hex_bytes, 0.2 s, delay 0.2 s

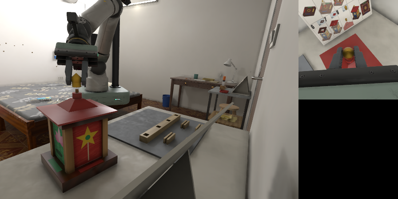R -189 64 413, 24 66 -71, -95 0 -32, 25. Base. Camera 320, 2 25 97, 100 -7 0

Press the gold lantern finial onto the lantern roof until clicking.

7D9808813800800800FFF800800800
